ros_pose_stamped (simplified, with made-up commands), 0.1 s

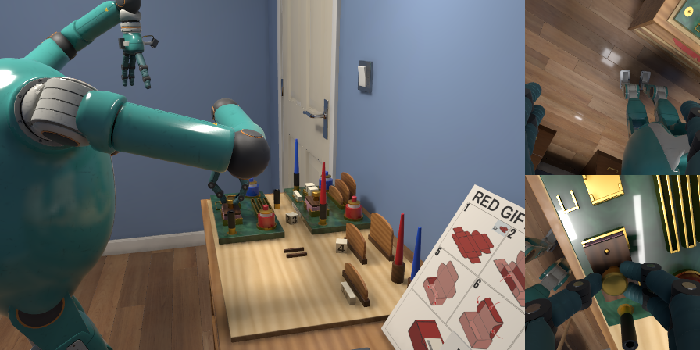R 419 -140 94, 0 0 -100, 72 -69 0, 16, tips 0 -17 145, 12 15 146, -12 17 146. L 358 253 383, 0 -1 -100, 0 -100 1, 126, tips 0 75 145, 12 -74 147, -12 -74 147. Base. Camera -181 -1047 507, 59 75 -31, 78 -62 -3
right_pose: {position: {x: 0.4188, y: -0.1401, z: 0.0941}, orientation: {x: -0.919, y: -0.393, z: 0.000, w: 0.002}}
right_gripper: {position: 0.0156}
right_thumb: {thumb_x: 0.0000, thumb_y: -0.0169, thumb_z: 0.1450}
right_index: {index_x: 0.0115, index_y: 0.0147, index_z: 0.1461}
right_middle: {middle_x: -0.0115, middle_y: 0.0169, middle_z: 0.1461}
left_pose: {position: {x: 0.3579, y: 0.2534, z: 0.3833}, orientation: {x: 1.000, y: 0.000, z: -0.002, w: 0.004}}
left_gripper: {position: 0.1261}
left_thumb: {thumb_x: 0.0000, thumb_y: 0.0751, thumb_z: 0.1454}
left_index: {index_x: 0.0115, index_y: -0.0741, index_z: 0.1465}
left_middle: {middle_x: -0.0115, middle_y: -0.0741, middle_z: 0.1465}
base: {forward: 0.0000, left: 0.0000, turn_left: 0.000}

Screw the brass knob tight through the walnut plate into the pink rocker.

right_pose: {position: {x: 0.4195, y: -0.1394, z: 0.0941}, orientation: {x: -0.987, y: -0.163, z: 0.000, w: 0.002}}
right_gripper: {position: 0.0011}
right_thumb: {thumb_x: 0.0000, thumb_y: -0.0057, thumb_z: 0.1407}
right_index: {index_x: 0.0115, index_y: 0.0067, index_z: 0.1437}
right_middle: {middle_x: -0.0115, middle_y: 0.0073, middle_z: 0.1430}
left_pose: {position: {x: 0.3580, y: 0.2535, z: 0.3832}, orientation: {x: 1.000, y: 0.000, z: -0.002, w: 0.004}}
base: {forward: -0.0001, left: -0.0001, turn_left: 0.000}
